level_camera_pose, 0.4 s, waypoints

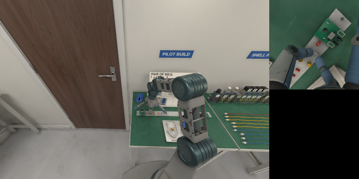R 127 680 531, 0 100 0, 15 0 99, 12, tips 0 -15 158, 119 0 142, 0 16 158, -120 0 142. Base. Camera 707, 0 64 76, 100 0 0
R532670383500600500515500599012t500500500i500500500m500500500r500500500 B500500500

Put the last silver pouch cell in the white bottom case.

R532667383500600500515500599000t500503499i493500505m500495498r508500506
